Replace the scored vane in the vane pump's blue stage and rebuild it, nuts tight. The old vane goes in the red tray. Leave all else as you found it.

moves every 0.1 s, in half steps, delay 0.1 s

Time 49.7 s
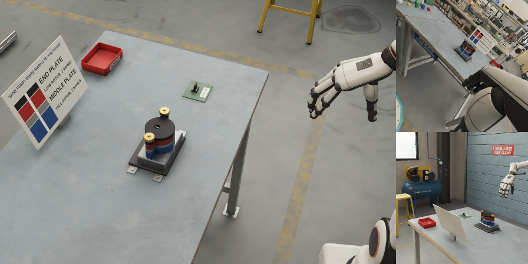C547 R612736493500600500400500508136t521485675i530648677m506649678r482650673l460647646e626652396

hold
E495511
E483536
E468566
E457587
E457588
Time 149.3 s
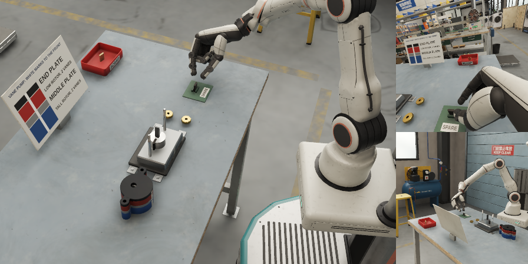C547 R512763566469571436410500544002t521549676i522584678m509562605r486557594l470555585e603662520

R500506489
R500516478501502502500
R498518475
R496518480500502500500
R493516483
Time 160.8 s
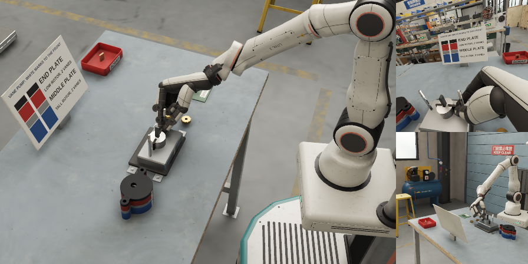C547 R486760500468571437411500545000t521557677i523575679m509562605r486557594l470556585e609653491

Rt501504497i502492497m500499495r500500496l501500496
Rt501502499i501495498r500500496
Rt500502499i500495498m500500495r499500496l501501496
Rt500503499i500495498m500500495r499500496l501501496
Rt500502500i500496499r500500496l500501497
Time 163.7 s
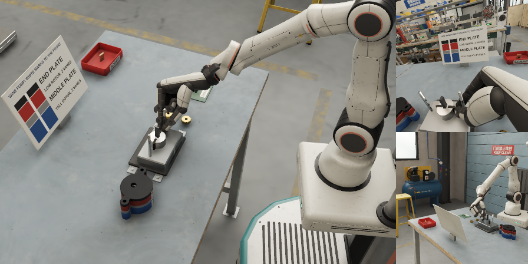C547 R484760499469571436410501544000t521556676i524572678m509563589r485561580l468560572e608654492

Rt502511498i502490497
Rt502511497
Ri501491497r500501499
R500498500t501511496
Rt501510496i502491496
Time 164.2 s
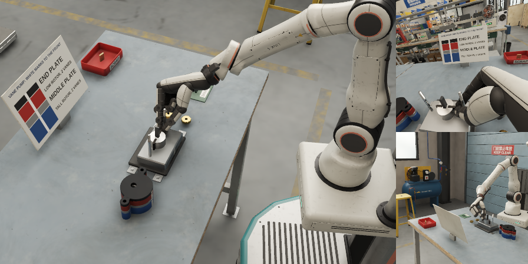C547 R484760499470571436410501544000t521556676i525572678m509563589r485561580l468560572e608654492

hold
Rt501509497i502492497r501500500
Rt501507497i501493497l500499501
Rt500499499i499503500m500499505r500499502l500499502
Rt500491500i498514502m499501510r500497509l500498506
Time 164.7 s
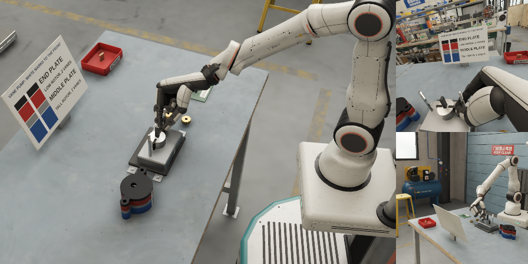C547 R484760499469571436410501544000t521558675i526570677m509563589r486561579l468560572e608654492

Rt500486501i498519503m499499514l501497510
Rt500489501m500499511
Rt500495501r500500503l501499505
R504494500t500500501r499500503l501500502
R513480499501502502500t500502500i499500499r499500503l501500502
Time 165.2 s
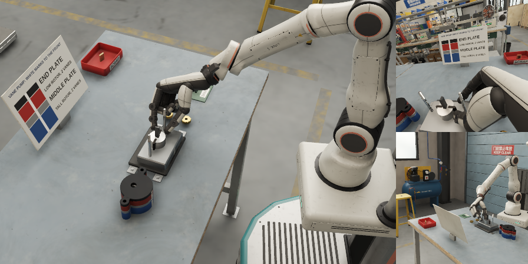C547 R484760499469571436410501544009t520545676i524588680m509562605r486558589l469556583e608654492

R516464497i499498499r500500503
R512450497t500502500r500499502
R504442498r500499502
R500436500
R502436499t501501500
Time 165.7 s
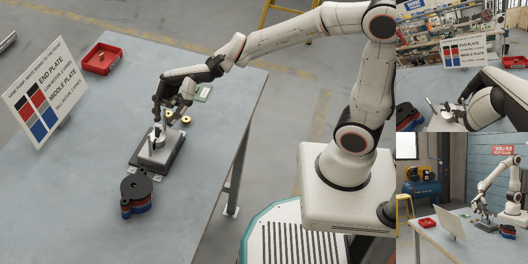C547 R486749499468571437411500545005t521547676i523587679m509562606r486558593l470556585e616652487

R502446499500498500500
R502456499504498498500
R500466500509496496500t500501500
R499472498513494495500
R498476496513496495500
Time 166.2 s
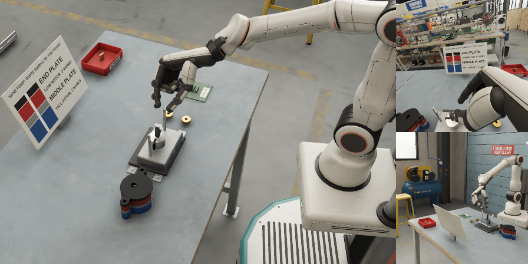C547 R486736499470573439410500544004t521548676i523587679m509562606r486557594l470556585e622652484

R499478498511496495500
hold
hold
R500500500500500500500
hold
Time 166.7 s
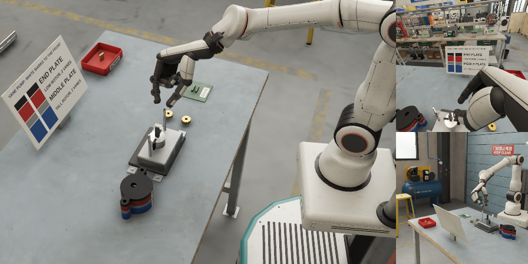C547 R486732499474579444409500542004t521549676i523587679m509562606r486557594l470556585e624652483

hold
Rt500500501i499502501
Rt499489503i500516503m499500511
Rt499467504i503537503m498508537
Rt500448501i508547500m498543563
Rt501450496i507542495m498574555
Rt501469494i508526494m502567528
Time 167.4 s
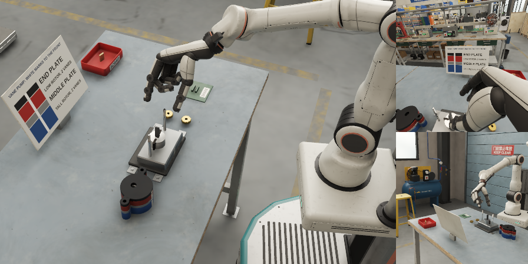C547 R486732499474579444409500542062t520516681i526625682m507573649r486557594l470556585e624652484

Rm502544505
Rt500496499i503507498m502519500
hold
hold
R497498482507500497500t500506501i500498500m500497500
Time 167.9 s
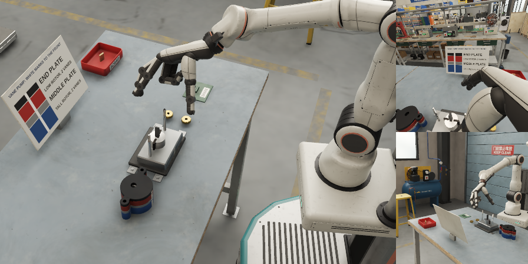C547 R486732499474579444409500542136t521484675i534649677m509648678r486557594l470556585e624652484

R492496462515498494500t500512501i500492501m500491500
R486494443522498491500t500515501i500487501m500487500
R482496436526498489500t500513500i500486500m500487500
R479494431527496491500t500506500i500489500m500494500
R481494430527496491500t500503500i500495500m500495500
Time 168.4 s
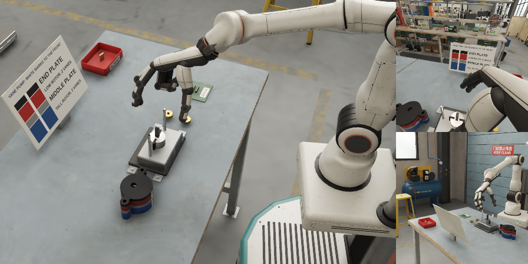C547 R483732489480588456409500541113t522501677i533635678m509635678r486557594l470556585e625652483

R482494432527498491500i500498500m500496500
R479494431528498488500
R478494427528498488500
R478496422530496489500
R477498416532496489500
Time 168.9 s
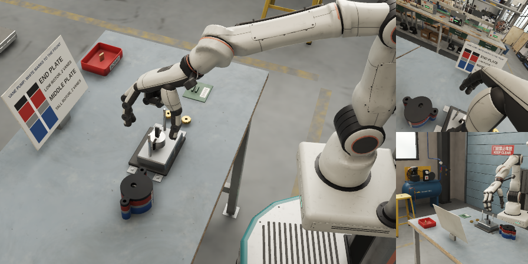C547 R478732470491598480408499538104t522504677i533629678m509629678r486557594l470556585e618652484

R475498415534496488500
R476500417533496486500
R480506428531496487500
R485516444528496488500
R490526461518496492500
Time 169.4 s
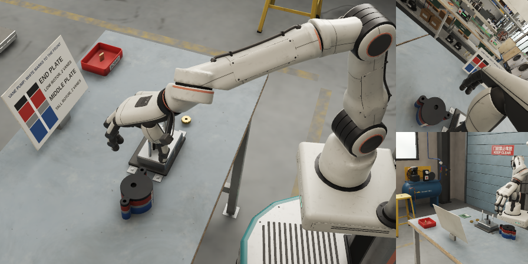C547 R472732449503599511406499535104t522504677i533629678m509629678r486557594l470556585e599656474

R493534473507498497500
R496546484
R499556492500500500500
R501556497
R500546500
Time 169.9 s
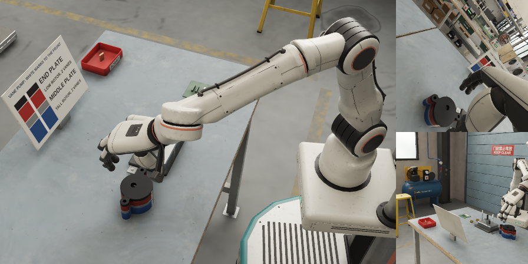C547 R470743442507598520406500534104t522504677i533629678m509629678r486557594l470556585e590660468

R503528503
R503512503
hold
hold
hold
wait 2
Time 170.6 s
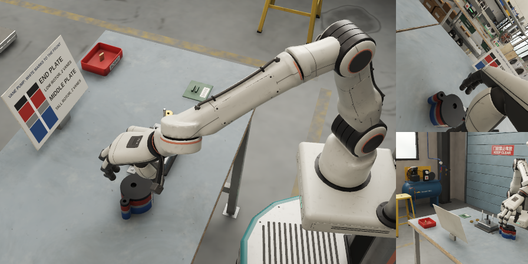C547 R470750442507598520406500534104t522504677i533629678m509629678r486557594l470556585e589660467

R502496504
hold
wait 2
R503514503500498500500
R503530503
R503542503
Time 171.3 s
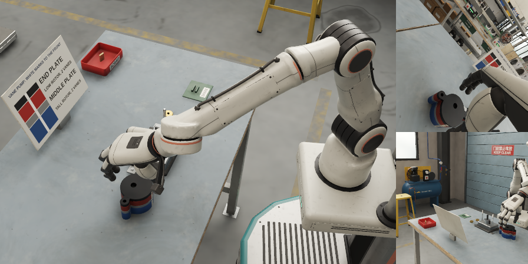C547 R470752442507598520406500533104t522504677i533629678m509629678r486557594l470556585e589660467

R503546503
R503546503
R501544502
R501540502
R503532501
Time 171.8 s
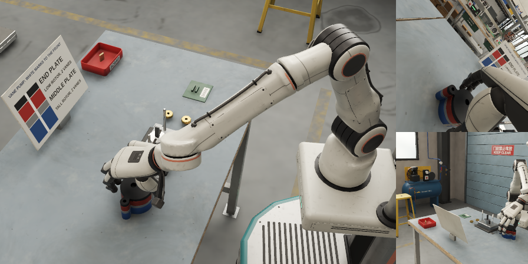C547 R470765443507598520406500533104t522504677i533629678m509629678r486557594l470556585e585662466

R503518501
hold
hold
Rt500503500i500496500m500497500
Rt500508500i500490500m500491500
Rt500512500i500487500m500488500
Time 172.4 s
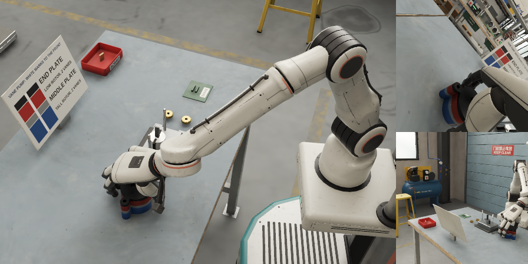C547 R470769442507598520406500533103t522504677i533628678m509629678r486557594l470556585e584663465

Rt500512500i500487500m500488500
Rt500511500i500488500m500488500
Rt500499500i500499500m501500500
Rt500514499i499494500m500495499r500500498l501500498
Rt501531496i499486499m500488497r500500496l501500496
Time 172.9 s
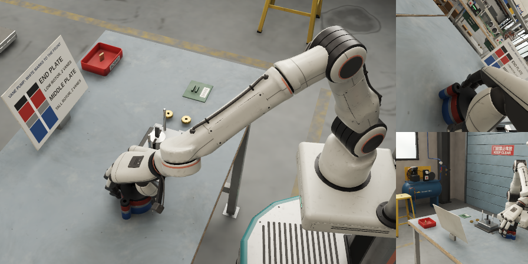C547 R470769443507598520406500533081t522514677i534616678m509617678r486557594l470556585e584663465

Rt502542493i498479498m499481496r500500496
Rr500500496l501501496
Rt503543491i498476496m500478495r500500496l501501496
Rr500501496
Rr500501496l500501497
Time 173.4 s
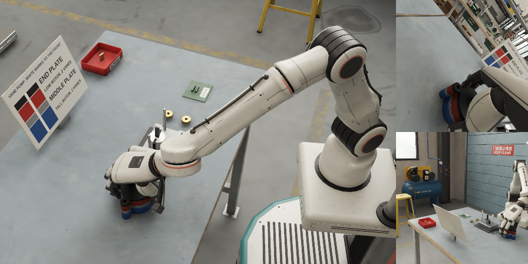C547 R470769442507598520406500533077t522517677i534615678m509616678r486557587l470557578e584663465

R503496503i498477497r500501496l500501497
R503484503
R503468501r499501497l500501497
R501446502
R500430500m499479495r499502498l500501498
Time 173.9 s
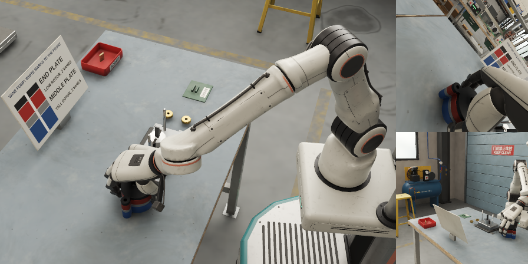C547 R470766443507598520406500533077t522517677i534615678m509615678r486558581l469559574e585663466

R500420500
R502422499
R503422501r500502499
R503428503
R502428506
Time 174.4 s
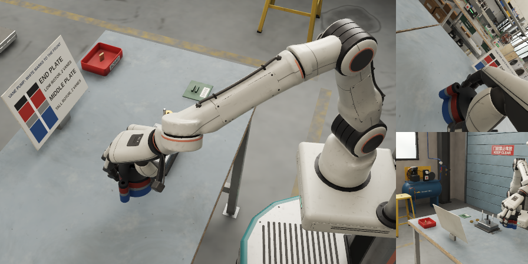C547 R470748443507598520406500533077t522517677i534615678m509615678r486561580l469559573e590660468

R504430509
R508440523
R512452538
R516468554
R520482563
